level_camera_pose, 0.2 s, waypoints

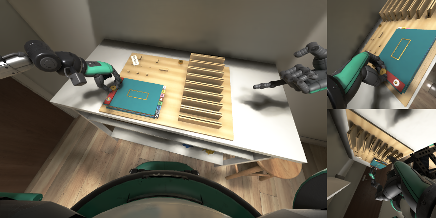R 314 208 262, -90 -27 34, -31 95 -6, 56, tips 17 21 106, 26 143 97, 6 40 64, -10 38 59, -21 38 54. L -213 380 321, 0 100 -1, -66 0 -75, 15, tips 17 -32 123, 25 -62 125, 5 -61 125, -10 -40 61, -21 -40 55. Base. Head 1 52. Camera 446, 0 87 49, 100 0 0
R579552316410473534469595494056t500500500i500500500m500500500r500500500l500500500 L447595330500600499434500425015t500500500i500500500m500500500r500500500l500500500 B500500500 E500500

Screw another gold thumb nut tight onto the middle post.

R579552315410473534469595494056i500499500m500500501l501500500 L447595330500600499424500436000t501470487i496516494m500514493r500500498l500500499
